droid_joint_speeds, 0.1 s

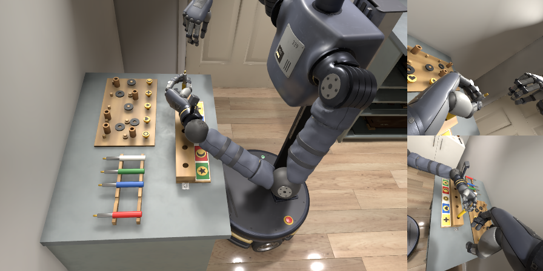R joints 72 83 -52 144 95 -67 16, 348 -207 226, 0 0 -100, 69 73 0, 35, tips 15 22 124, 24 72 125, 6 72 125, -10 40 67, -21 39 60. L joints 15 14 -31 105 92 -49 30, 417 -92 146, -46 -89 2, -88 46 4, 6, tips 15 -35 124, 23 -56 125, 6 -57 125, -10 -43 56, -22 -42 51. Torso joints 679. Base. Camera 571 695 829, -19 -61 -77, -98 21 8

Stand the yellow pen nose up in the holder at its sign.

[0.00, 0.01, 0.00, 0.00, 0.00, 0.01, 0.00, 0.63, 0.000, 0.000, 0.000, 0.000, 0.000, 0.000, 0.000, 0.000, 0.000, 0.000, 0.000, 0.000, 0.000, 0.000, 0.000, -0.12, -0.11, 0.08, -0.18, 0.27, -0.02, -0.36, 1.00, 0.000, 0.000, 0.000, 0.000, 0.000, 0.000, 0.000, 0.000, 0.000, 0.000, 0.000, 0.000, 0.000, 0.000, 0.000, 0.001, 0.000, 0.000, 0.00]
